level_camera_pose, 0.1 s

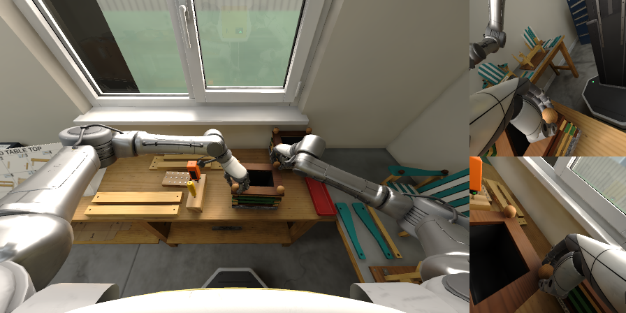R 205 598 471, 1 100 0, -46 0 89, 27, tips 15 29 134, 25 73 136, 7 72 136, -11 67 132. L 2 597 347, -1 100 0, -84 -1 54, 27, tips 15 -29 134, 26 -72 136, 7 -73 135, -11 -67 131. Base. Head 0 49. Camera 786, 0 75 66, 100 0 0
R551649368501600500454500589027t500500500i500500500m500500500r500500500 L501649337499600500416499554027t500500500i500500500m500500500r500500500 B500500500 E500500

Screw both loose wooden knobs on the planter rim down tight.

R551649368500600500420500560032t500497500i500504500m500504500r500504500 L501649336499600500401499513030t500502500i499498500m500497500r500496500 E499500
